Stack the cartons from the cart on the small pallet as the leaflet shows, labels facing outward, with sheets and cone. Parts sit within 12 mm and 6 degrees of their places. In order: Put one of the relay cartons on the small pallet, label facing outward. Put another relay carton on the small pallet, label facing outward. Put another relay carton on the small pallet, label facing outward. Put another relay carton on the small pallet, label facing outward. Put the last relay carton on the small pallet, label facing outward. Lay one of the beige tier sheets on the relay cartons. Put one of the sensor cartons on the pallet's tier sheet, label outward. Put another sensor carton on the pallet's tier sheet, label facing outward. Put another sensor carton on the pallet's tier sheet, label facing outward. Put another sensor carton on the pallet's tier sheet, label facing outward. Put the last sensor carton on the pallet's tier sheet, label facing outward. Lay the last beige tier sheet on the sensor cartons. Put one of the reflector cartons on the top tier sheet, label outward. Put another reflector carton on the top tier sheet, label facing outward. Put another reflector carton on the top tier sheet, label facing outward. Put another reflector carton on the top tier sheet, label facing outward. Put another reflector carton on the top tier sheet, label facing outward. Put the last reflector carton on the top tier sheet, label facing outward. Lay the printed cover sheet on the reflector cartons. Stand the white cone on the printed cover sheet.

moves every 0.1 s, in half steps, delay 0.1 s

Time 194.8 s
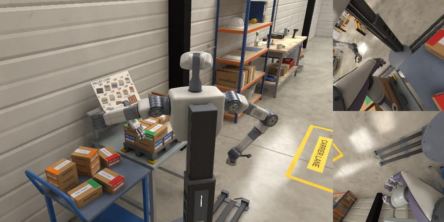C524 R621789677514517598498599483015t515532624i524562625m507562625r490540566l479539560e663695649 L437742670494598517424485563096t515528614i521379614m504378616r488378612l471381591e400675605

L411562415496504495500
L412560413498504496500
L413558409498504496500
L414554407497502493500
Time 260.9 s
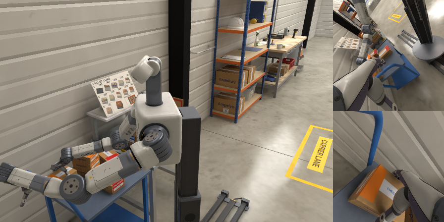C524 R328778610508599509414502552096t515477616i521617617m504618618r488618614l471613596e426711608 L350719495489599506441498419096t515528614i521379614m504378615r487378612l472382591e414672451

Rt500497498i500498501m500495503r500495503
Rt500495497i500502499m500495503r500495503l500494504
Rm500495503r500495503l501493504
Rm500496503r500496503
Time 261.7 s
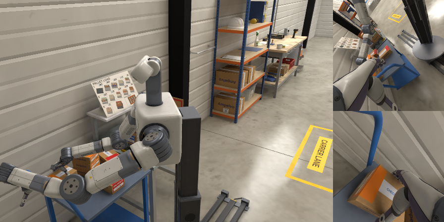C524 R328778610508599510414502552096t515478617i521615618m504611623r488611620l472605601e426711608 L350719495489599506441498419096t515528614i521379614m504378615r487378612l472382591e414672451

Rt501518504i500489504m500490502r500494502l500499501
Rt500517504i500487505m500488503l500497502
hold
Rr500494502
hold
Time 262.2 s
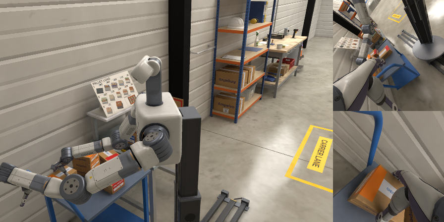C524 R328777610508599509414502551096t515485620i521612620m504609624r488609620l472604602e426711609 L350719495489599506441498419096t515528614i521379614m504378615r487378612l472382591e414672451

hold
R500484500
R502462501500502500500e505498519
R506430501499504502500t497516503r500494502
R515406502500508500500
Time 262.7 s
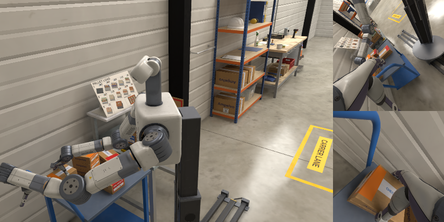C524 R329773610508599509415502552096t517485621i521612620m504610624r487609620l472604602e427711610 L350719495489599506441499419096t515528614i521379614m504378615r487378612l472382591e414672451

R529386506500512500500t496515503r501493502
R538374511500516500500
R547372522500518500500
R555378534501522498500t495515503m501489502
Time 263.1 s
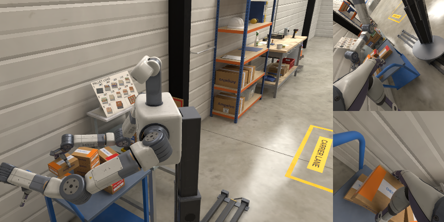C524 R335751611508599508419501559096t517485621i521612620m504609624r488609620l472604602e430712616 L350719494489599506441499419096t515528614i521379614m504378615r487378612l472382591e414672451

R562392548501524498500
R568408561499524497500e524488545
R575428577498526499500e536488553
R578446590500528500500
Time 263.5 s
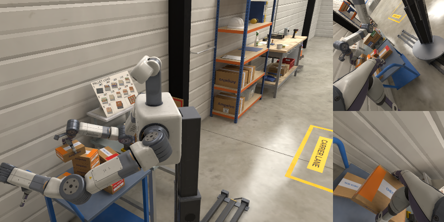C524 R347731621509599507430501571096t515485621i521612620m504609624r488609620l472604602e434710623 L350719494489599506441499419096t515528614i521379614m504378615r487378612l472382591e414672451

R582466600501528498500
R583480605501528498500
R586492609499528497500t495514503i499489504m501488502r501492502
R584496608501528498500
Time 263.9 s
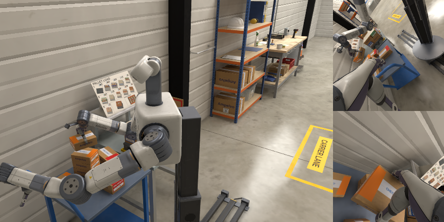C524 R363726640510599505444502583096t515485621i521612620m504610624r488609620l472604602e445709633 L350719495489599506441499419096t515528614i521379614m504378615r487378612l472382591e414672451

R584496608501530498500
R584496608500530500500
R584492608500532500500
R585490606503532499500e559490522
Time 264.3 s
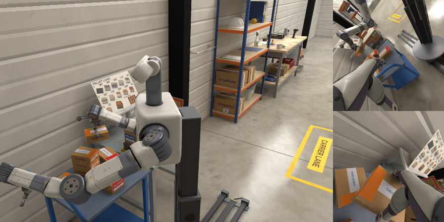C524 R380725662511599502462502592096t514484621i521612620m504609624r488609620l472604602e459708639 L350719495489599506441499419096t515528614i521379614m504378615r487378612l472382591e414672451

R587486603503532499500t497514502e553488521
R587486603501532498500e548488518
R587484603500534500500e539490512
R589484604501536498500r500491503e535488512
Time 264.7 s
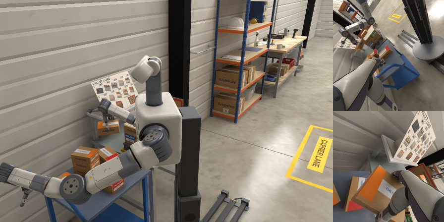C524 R397723682512599500483502599096t515485621i521612620m504609624r488609620l472604602e470707643 L350719495489599506441499419096t515528614i521379614m504378615r487378612l472382591e414672451

R590484602501536498500e529488513
R590486602501536498500e524484515
R588486601501536498500t496511502i499488504r501489503e518484516
R588486601503536499500e512480519
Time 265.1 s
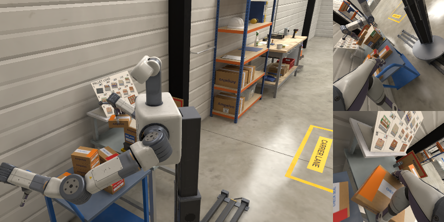C524 R415721702511599497508503600096t515485621i521612620m504609624r487609621l472604602e476704645 L350719495489599506441499419096t515528614i521379614m504378615r487378612l472382591e414672451

R590486602503536499500e507476523
R590486602501538498500e503472525
R588484601501538498500e497466531
R586486600501536498500e495462535
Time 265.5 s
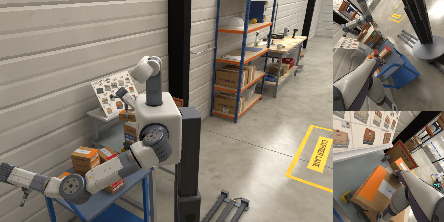C524 R432718723511599494533502594096t515484621i521612620m504609625r488609621l472604602e478700649 L350719495489599506441498419096t515528614i521379614m504378615r487378612l472382591e414672451

R580488591503534499500e493460534
R572488582503530499500
R558488566503524499500
R542490549501518498500
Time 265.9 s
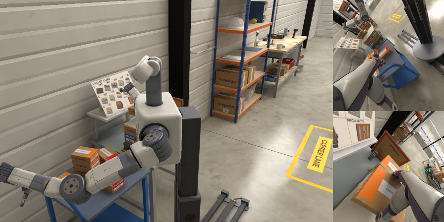C524 R448716740509599492553502585096t515484621i521612620m504609625r488609621l472604602e476692656 L350719495489599506441498419096t515528614i521379614m504378615r487378612l472382591e414672451

R522494525
R506496509
hold
Rt497513502r501489503
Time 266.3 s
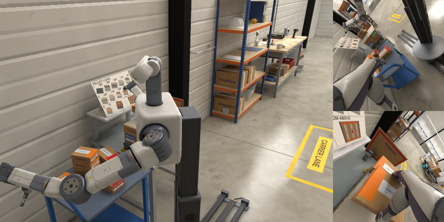C524 R452716745509599491558502582096t515484621i521612620m504609625r488609621l472604602e475688659 L350719495489599506441498419096t515528614i521379614m504378615r487378612l472382591e414672451

R500498500502500501500
hold
hold
R498516499
